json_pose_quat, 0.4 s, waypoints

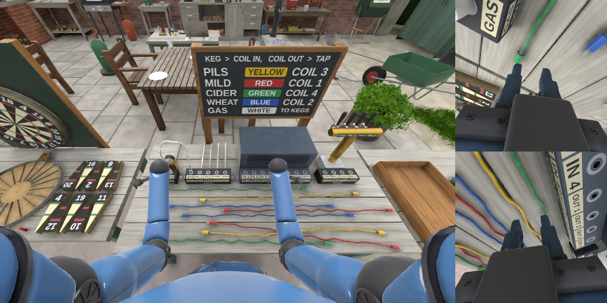R 514 -283 91, 8 -31 -95, 96 -22 15, 29. L 512 364 91, 9 34 -94, -94 -27 -19, 29. Base. Head 0 50. Camera 107 0 877, 64 0 -77, 0 -100 0
{"right": {"position": [0.514, -0.283, 0.091], "rotation": [0.148, 0.778, 0.608, -0.063], "gripper": 0.029}, "left": {"position": [0.512, 0.364, 0.091], "rotation": [0.166, -0.794, 0.581, 0.063], "gripper": 0.029}, "base": [0.000, 0.000, 0.000], "head": [-0.001, 0.880]}

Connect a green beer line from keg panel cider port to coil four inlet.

{"right": {"position": [0.539, -0.402, 0.056], "rotation": [0.226, 0.670, 0.671, -0.223]}, "left": {"position": [0.538, 0.380, 0.057], "rotation": [0.224, -0.672, 0.670, 0.223]}, "head": [0.000, 0.880]}
